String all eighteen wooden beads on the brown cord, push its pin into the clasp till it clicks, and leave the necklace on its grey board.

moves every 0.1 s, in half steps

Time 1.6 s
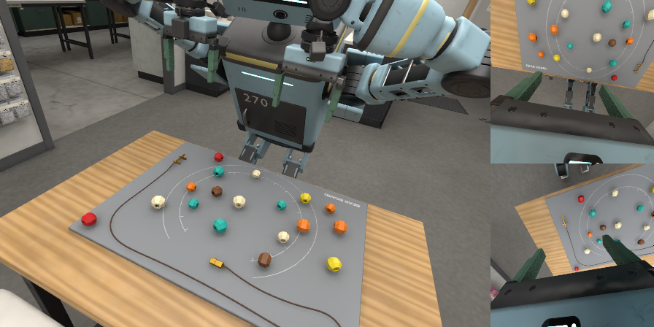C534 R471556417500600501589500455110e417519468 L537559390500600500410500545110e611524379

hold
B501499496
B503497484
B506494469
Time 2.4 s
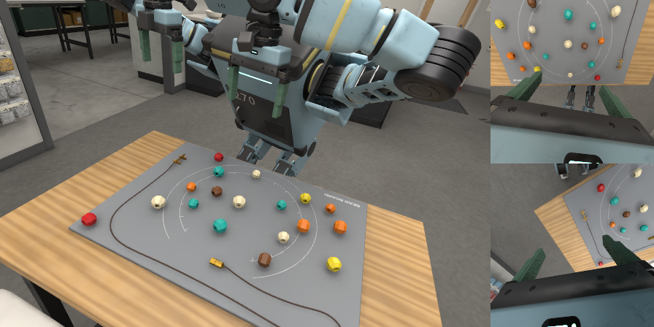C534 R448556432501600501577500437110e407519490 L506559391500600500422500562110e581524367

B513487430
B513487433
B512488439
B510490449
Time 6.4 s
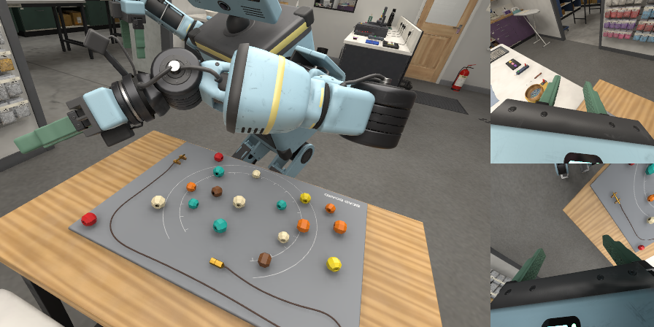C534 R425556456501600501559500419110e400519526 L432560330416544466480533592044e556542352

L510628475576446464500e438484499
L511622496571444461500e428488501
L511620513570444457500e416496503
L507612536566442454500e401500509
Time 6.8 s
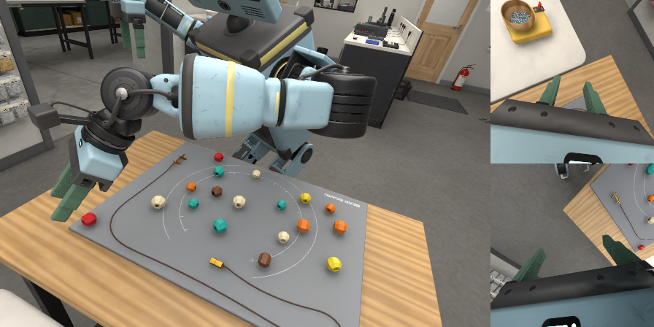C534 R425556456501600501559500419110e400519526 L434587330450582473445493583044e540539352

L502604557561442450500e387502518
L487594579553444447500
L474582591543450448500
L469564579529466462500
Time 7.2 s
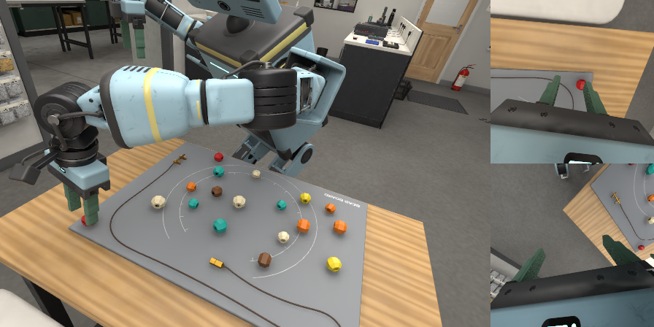C534 R424556456501600501559500419110e400519526 L430607347493600496414496552044e513543359

L473544555513480478500
L484524527505490490500
L493510511
L498502501
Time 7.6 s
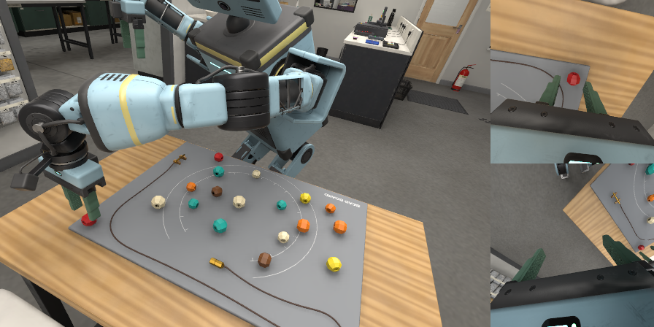C534 R425556456501600501559500419110e400519526 L427611353500600500411500546044e502547363

hold
hold
hold
L496518501500498500500
L492536503
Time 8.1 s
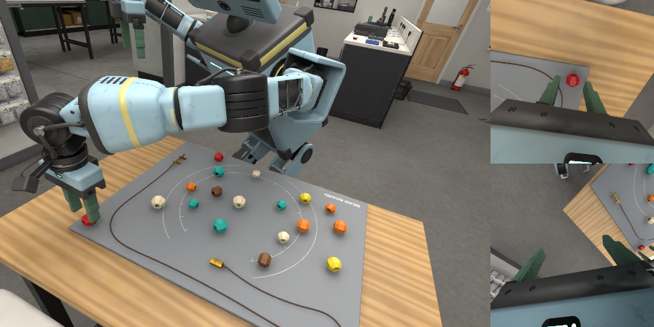C534 R425556456501600501559500419110e400519526 L426614353500600500411500545044e502547363

L494538502499498498500
L498526501500498500500e492506503
L500516500500498500500
L500508500500498500460
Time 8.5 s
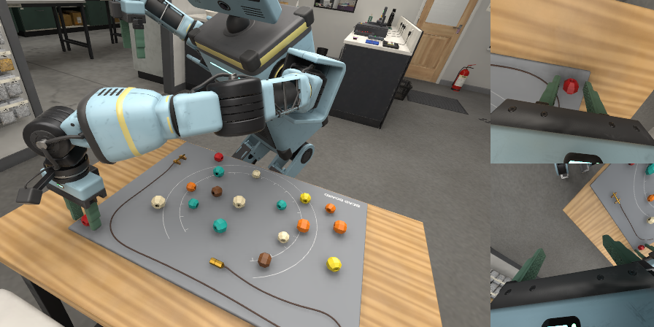C534 R425556456501600501559500419110e400519526 L426619353500600500410500544044e500550364

L500506500500498500460
L500502500500500500460
hold
L500496500
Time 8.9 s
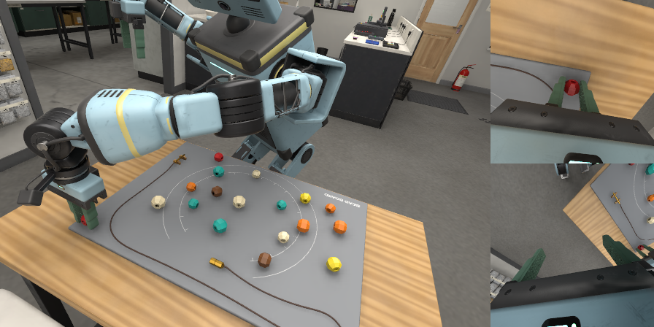C534 R424556456501600501559500419110e400519526 L426619353500600500410500544026e500550364

L501474502
L502448510500502500500
L502428529500510500500
L502420546500520500500
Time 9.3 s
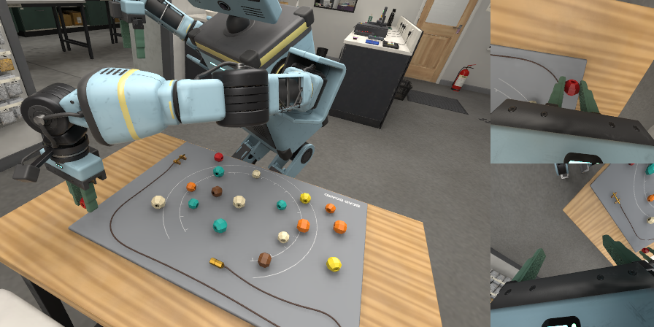C534 R424556456501600501559500419110e400519526 L426607357500600500412500548026e502545364

L504424563500528500500e508452505
L506434574502532499500e507454508
L508446585502534499500
L508458586500532500500
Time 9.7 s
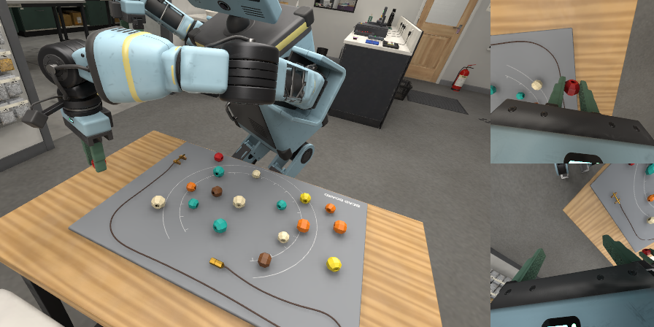C534 R424556456501600501559500419110e400519526 L428594374500600500427500568026e504536365

L506474574500524500500
L505486554502514499500
L501496527
L501498508
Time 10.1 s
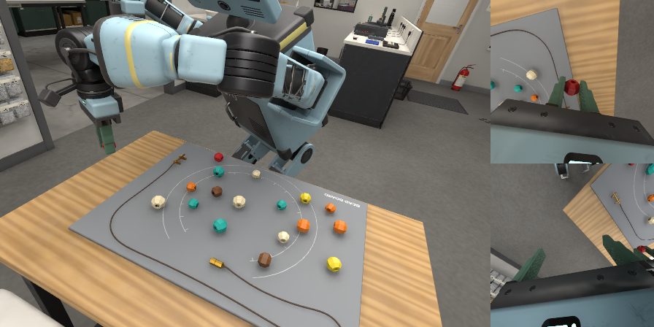C534 R424556456501600501559500419110e400519526 L429591384500600500433500575026e504533367

hold
L500500500
B500500501
B499500508
B497500521
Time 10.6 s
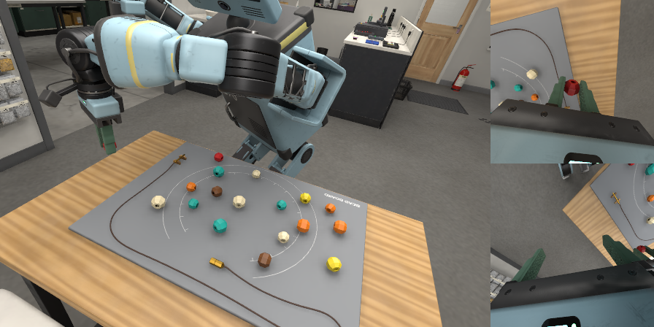C534 R425556455501600501560500420110e399519525 L430591383500600500433500574026e505533366

B496500536
B494500549
B493500559
B492500567
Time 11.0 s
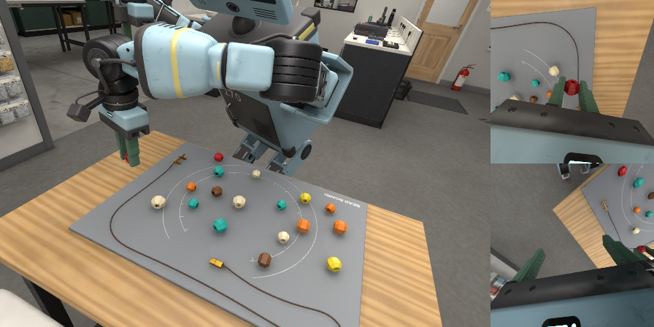C534 R432556445501600501568500427110e399519509 L445591374500600500425500566026e525533366

B492499571
B492499571
B492499568
B493500562
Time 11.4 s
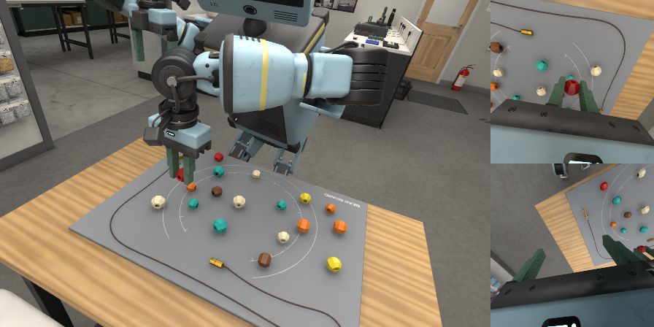C534 R449556427501600501584500445110e401519483 L479591361500600500411500546026e555533372

B494500553
B495500541
B497500527
B498500513
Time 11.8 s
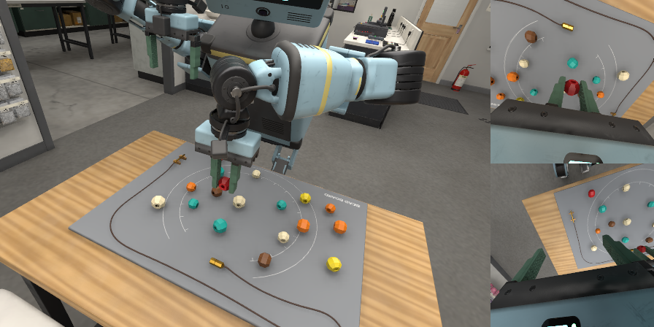C534 R461556419500600501590500457110e406519469 L499591358500600500406500534026e573533378

hold
hold
hold
hold
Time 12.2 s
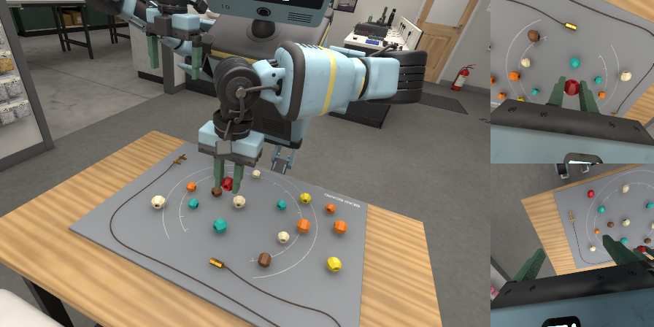C534 R461556419500600501590500457110e406519468 L499591358500600500406500533026e573533378

R500526500500500500460
R501554502500500500460
R500578500500500500460
R500592500500498500460e480538497
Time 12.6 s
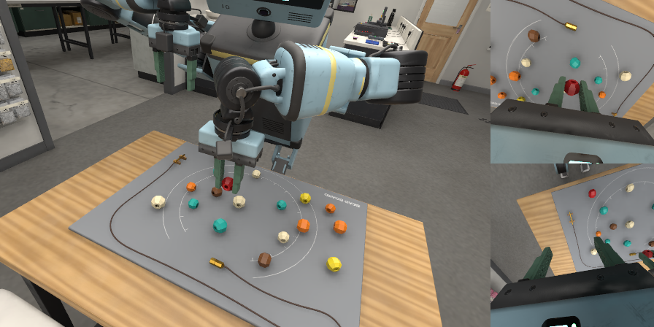C534 R461567419500600501591500457073e403524467 L500591358500600500406500533026e573533378

R501600502500498500460e485540493
R501600502498498501467e485542493
R500600500e488546490
R500600500e490546489
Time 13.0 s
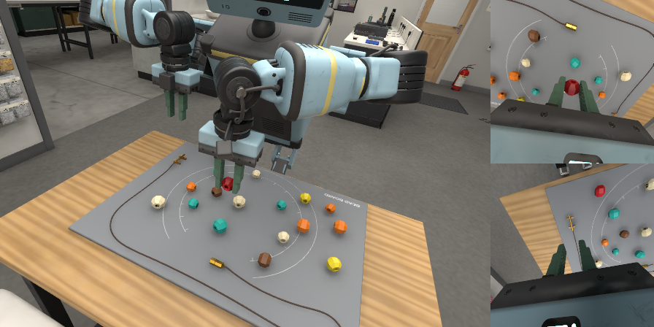C534 R462589419500600501591500459026e400534465 L500591358500600500406500533026e574533378

R500600500e491548488
R500594500e492546490
R500578500e497538491
R500556500498498501500
